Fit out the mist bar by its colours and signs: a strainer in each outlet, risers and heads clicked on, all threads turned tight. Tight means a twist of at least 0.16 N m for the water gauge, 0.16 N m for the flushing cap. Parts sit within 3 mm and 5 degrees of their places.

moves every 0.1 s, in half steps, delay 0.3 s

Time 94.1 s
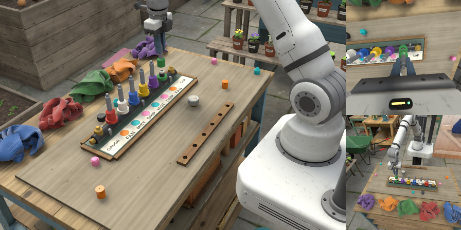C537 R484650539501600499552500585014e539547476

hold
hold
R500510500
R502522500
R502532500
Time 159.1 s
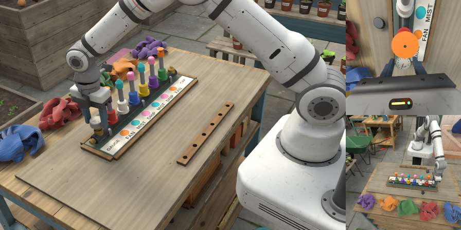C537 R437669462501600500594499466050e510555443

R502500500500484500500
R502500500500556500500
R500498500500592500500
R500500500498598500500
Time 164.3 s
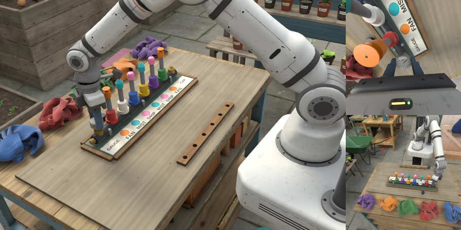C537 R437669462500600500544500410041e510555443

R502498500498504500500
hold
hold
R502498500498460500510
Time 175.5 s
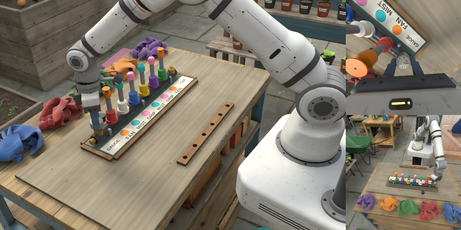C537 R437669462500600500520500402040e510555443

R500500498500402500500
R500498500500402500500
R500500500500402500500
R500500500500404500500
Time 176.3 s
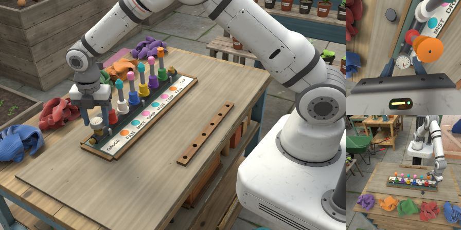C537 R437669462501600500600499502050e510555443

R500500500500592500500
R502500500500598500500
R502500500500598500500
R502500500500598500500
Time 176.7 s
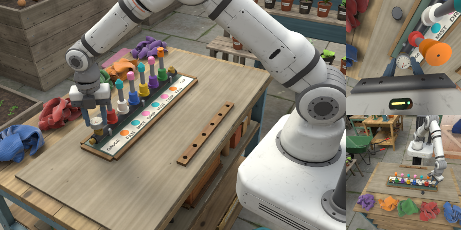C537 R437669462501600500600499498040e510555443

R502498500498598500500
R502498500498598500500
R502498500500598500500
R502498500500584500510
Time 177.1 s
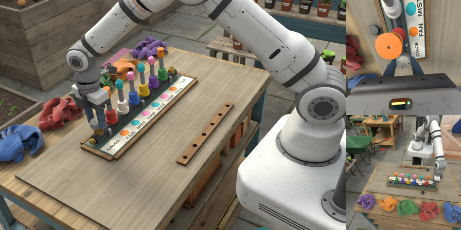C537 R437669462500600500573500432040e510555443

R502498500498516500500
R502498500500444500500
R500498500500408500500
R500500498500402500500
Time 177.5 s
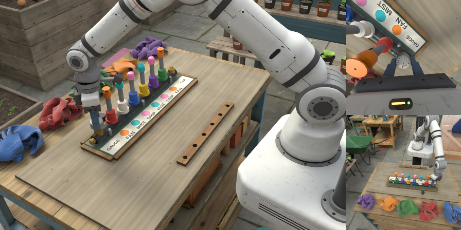C537 R437669462500600500520500402042e510555443

R500500500500402500500
R500500500500402500500
R500500500500402500500
R500500500500402502500
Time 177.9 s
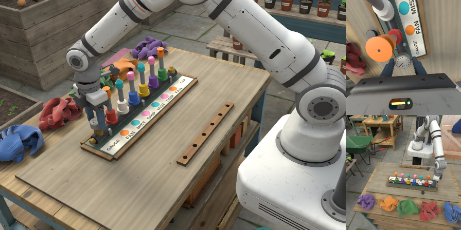C537 R437669461501600499576499434050e510555443

R500500500500404502500
R500498500500416500480
R500500500500484500500
R500500500500556500500
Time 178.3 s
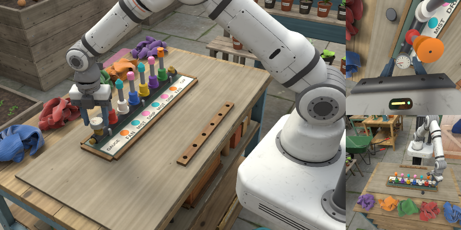C537 R437669461500600499600500493050e510555443

R502498500500592500500
R500498500500598498500
R502498500500598498500
R502498500500596500500
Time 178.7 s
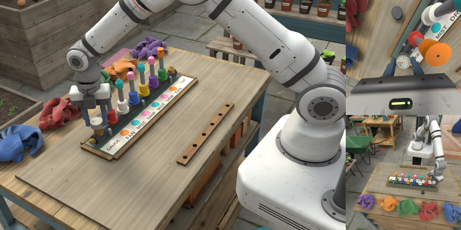C537 R437669462500600499600500498041e510555443

R502498500500596498500
R502498500500598498500
R502498500498598500500
R502498500498584500510
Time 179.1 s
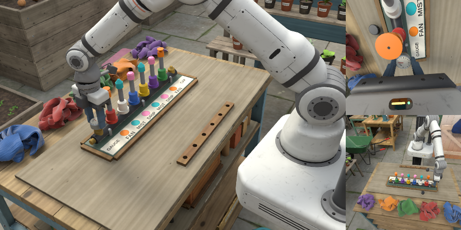C537 R437669462500600500579500439040e510555443

R502498500500516498500
R502498500500444500500
R500500498498410500500
R500500500500402500500
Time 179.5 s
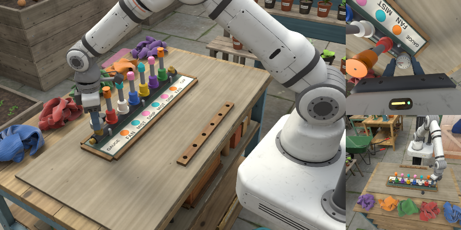C537 R437669462500600500520500402047e510555443

R500500500500402500500
R500500500500402500500
R500500500500404500500
R500500500500404500500
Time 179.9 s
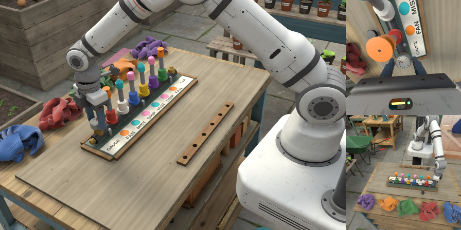C537 R437669462500600500576500435050e510555443

R500500500500402500500
R500498500500416502480
R500498500500484500500
R500500500500556500500
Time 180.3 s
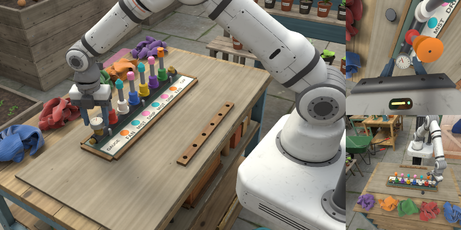C537 R437669462501600500600499502050e510555443

R500500500500590500500
R500500500500598500500
R500500500500598500500
R500500500498598500500
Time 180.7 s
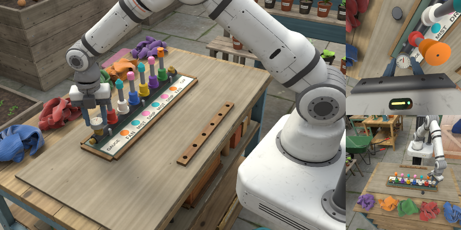C537 R437669462500600500600500499040e510555443

R500500500498598500500
R500500500498598498500
R500500500498598498500
R500500500498592498500
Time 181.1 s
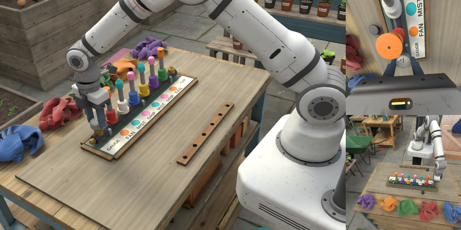C537 R437669462500600500573500432040e510555443

R500500500498558500500
hold
hold
hold
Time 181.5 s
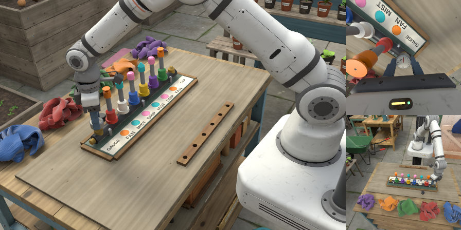C537 R437669462500600500514500401040e510555443

R500500500498460500510
R500500500498420500500
R502500500500404500500
R502500498500404500500
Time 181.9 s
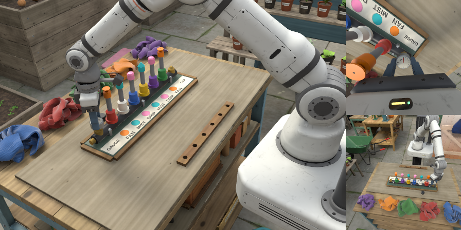C537 R437669462500600500514500401040e510555443

R500498498500404500500
R500500500500404500500
R500500500500402500500
R500500500500416500480
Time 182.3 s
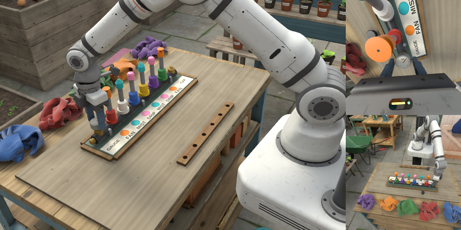C537 R437669461501600500575499434050e510555443

R500498500500478500500
R500500500500544500500
R500500500500576500500
R500500500500582500500
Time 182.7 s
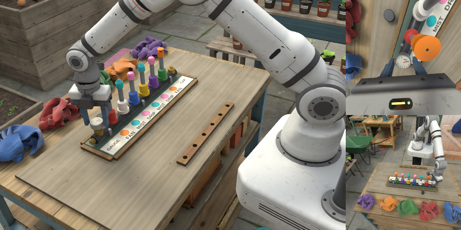C537 R437669462501600500599499490050e510555443

R500500500500582500500
R502500500500578500500
R502500500500550500500
hold
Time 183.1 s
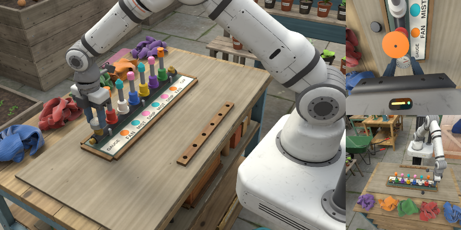C537 R437669462501600500580499440040e510555443

hold
hold
R502500500498530500500
R502500500498560500500
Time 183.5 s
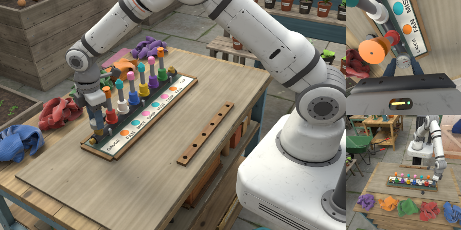C537 R437669462501600500559500420040e510555443

R502500500500572500500
R500500500500570498500
R500500498500544500500
hold
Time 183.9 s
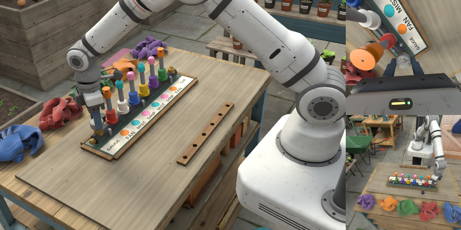C537 R437669462500600499536499407041e510555443

hold
hold
R500500500500504498515
hold
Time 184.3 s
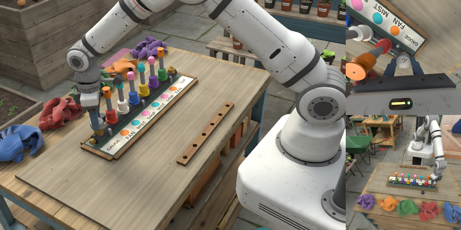C537 R437669462500600500513500401041e510555443

hold
hold
R500498500
hold
R500486500500502500489
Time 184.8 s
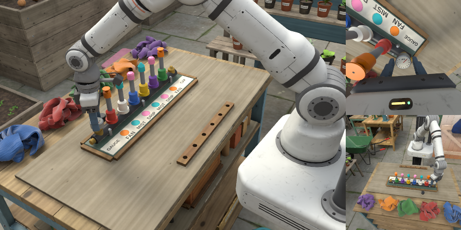C537 R437669462501600500512500401055e510555443

R500462500
R501450510
R499454528500504502500
R493472555500508500500
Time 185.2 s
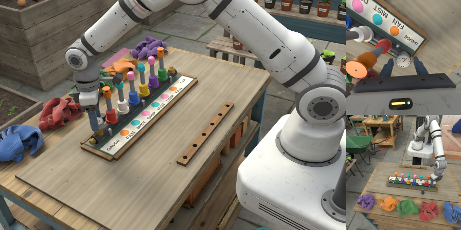C537 R436667462501600500510500401051e510555443

R490494581500510500500
R487518596500512500500
R487538596500512500500
R491558579500512500500
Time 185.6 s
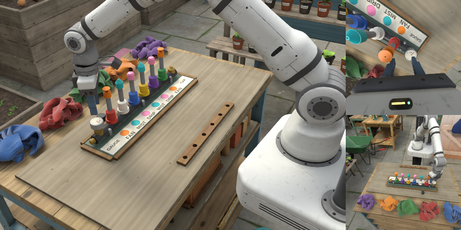C537 R435659470501600500506500400045e513553445

R493574557500512500500
R495574535500510500500
R498562516502506500500
R500540504
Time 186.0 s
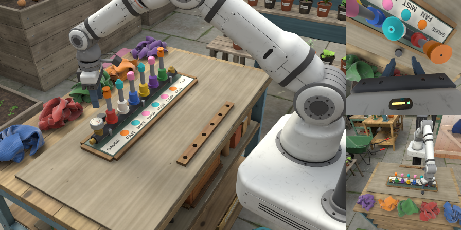C537 R433669489501600499497499400045e508562456

hold
R500502498
hold
hold
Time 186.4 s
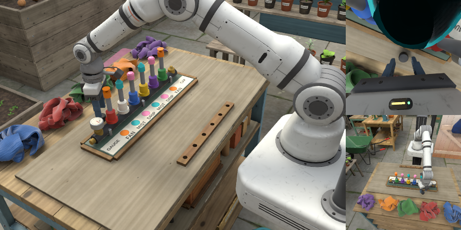C537 R433680492501600500493500400045e504571460

hold
R500514500
R500528500
R500532500
R500526500
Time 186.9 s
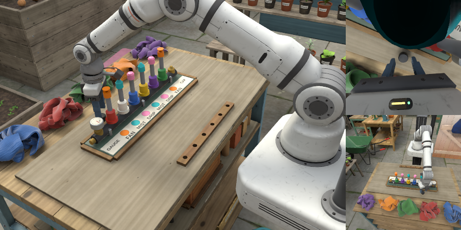C537 R433681492501600500493500400045e504571460

R500516500
hold
hold
R502498500500502500460
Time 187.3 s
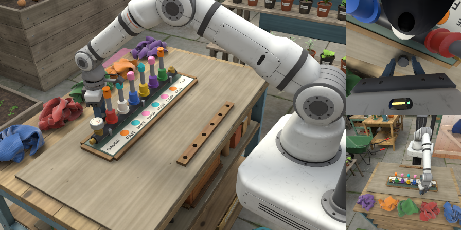C537 R433686492501600500493500400045e502574460

R502498500500502500460
R500498500500500500460
R500500500500500500462
R500500500
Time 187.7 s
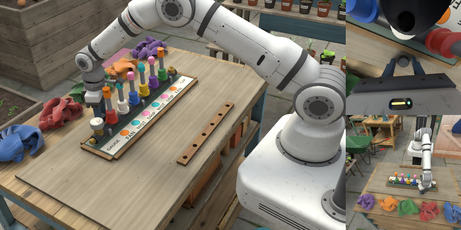C537 R433687492501600500493500400043e502575460

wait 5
R500502500
hold
hold
R500476500500492500500
R502448502500484500500
R507420505500476500500
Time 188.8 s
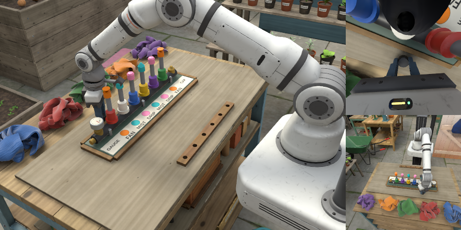C537 R433687492501600500492500400027e502575460

R513408511500468500500
R518406516500462500500
R524414522500462500500
R529426527500462500500
